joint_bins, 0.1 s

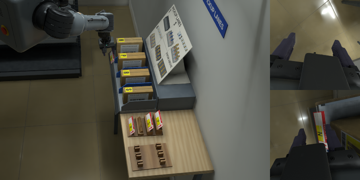R joints 65 -1 -112 43 -45 -13 88, 585 -32 50, 27 3 -96, 71 -68 18, 50. L joints 21 0 18 79 -35 -101 18, 537 315 154, 0 0 -100, 0 -100 0, 94. Torso joints 640. Base. Camera -671 -1137 1397, 58 40 -71, 62 -78 7

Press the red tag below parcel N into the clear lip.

127 127 128 125 128 131 127 136 128 128 128 128 128 128 128 255 128 128 128 128
